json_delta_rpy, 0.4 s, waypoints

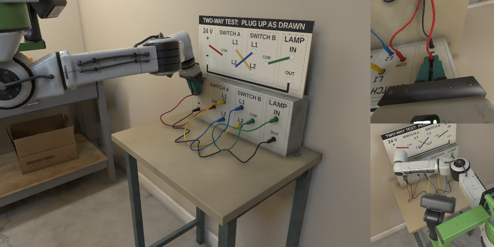R 1023 174 135, 33 -1 -94, 0 100 -1, 12. Base. Camera 249 -712 499, 58 71 -40, 77 -63 -2

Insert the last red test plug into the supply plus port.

{"arm": {"position": {"x": 0.3, "y": 0.0, "z": 0.5}, "grip": 0.27}, "base": {"forward": -0.1, "left": 0.0, "turn_left": 0.0}}
